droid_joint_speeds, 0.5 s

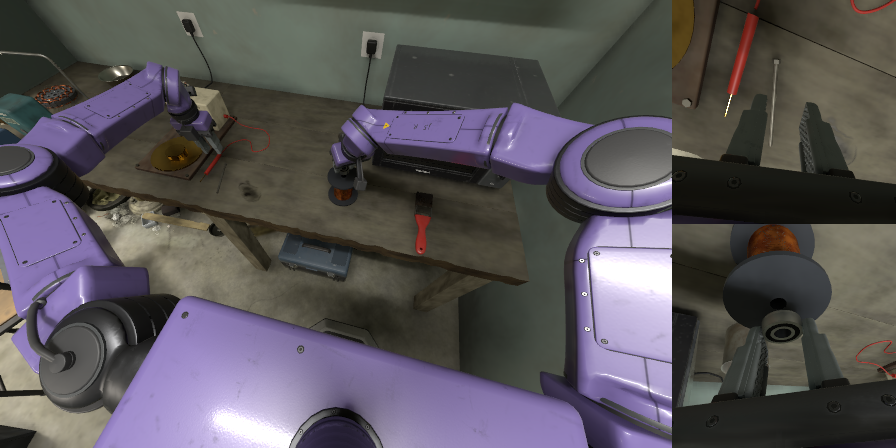R joints 116 -1 58 78 92 51 -153, 578 111 867, 39 27 -88, -57 82 0, 33. L joints 108 65 62 65 75 90 -18, 571 540 843, 12 1 -99, 18 -98 2, 32. Torso joints 638. Camera 115 17 1338, 49 12 -86, 25 -97 0

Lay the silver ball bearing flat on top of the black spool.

[0.00, 0.00, 0.00, 0.00, 0.00, 0.00, 0.00, 0.75, -0.14, -0.20, -0.03, -0.35, 0.10, 0.10, -0.13, 0.66, 0.000]
